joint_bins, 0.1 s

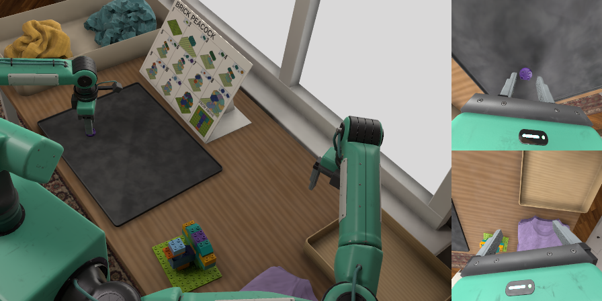R joints 104 57 -88 85 -83 105 -151, 623 -416 279, -1 0 -100, 0 -100 0, 110. L joints 78 60 -86 101 83 -85 -9, 577 364 45, 0 0 -100, -76 -65 0, 43. Torso joints 530. Camera -204 -578 1225, 60 34 -73, 58 -81 10

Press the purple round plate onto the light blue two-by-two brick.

128 128 128 128 128 128 128 255 126 128 128 128 126 130 128 100 128
